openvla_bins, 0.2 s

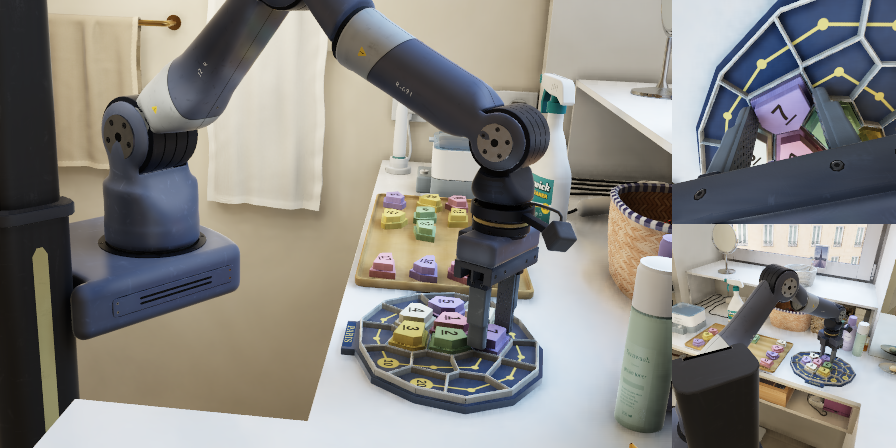R 179 121 925, -3 96 29, -64 20 -74, 51. Base. Camera 414, 4 -96 -29

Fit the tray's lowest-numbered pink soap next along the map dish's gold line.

129 112 125 128 128 128 128 128 128 128
